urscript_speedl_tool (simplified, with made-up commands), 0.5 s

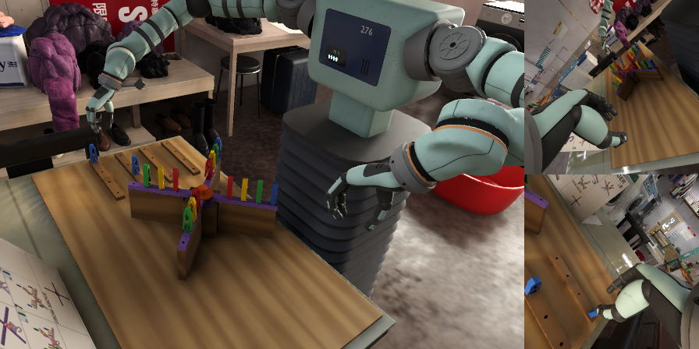R -408 555 1008, 1 100 0, -59 0 -81, 15, tips 13 20 105, 13 58 106, 5 37 62. L 174 362 447, 0 100 1, 85 0 -53, 31, tips 12 -18 104, 18 -61 105, 4 -62 105. Base. Camera 703, 5 55 83, 100 -9 0

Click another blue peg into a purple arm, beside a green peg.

right: speedl(in_tool([-0.068, 0.036, 0.084, 0.01, -0.01, 0.50]), a=5)
right: rq_move(208)
right: set_thumb([0.000, 0.000, 0.000])
right: set_index([0.000, 0.000, 0.000])
right: set_middle([0.000, 0.000, 0.000])
left: speedl(in_tool([-0.001, 0.000, 0.000, 0.00, 0.00, 0.00]), a=5)
left: rq_move(157)
left: set_thumb([0.000, 0.000, 0.000])
left: set_index([0.000, 0.000, 0.000])
left: set_middle([0.000, 0.000, 0.000])
set_base([0.000, 0.000, 0.000])
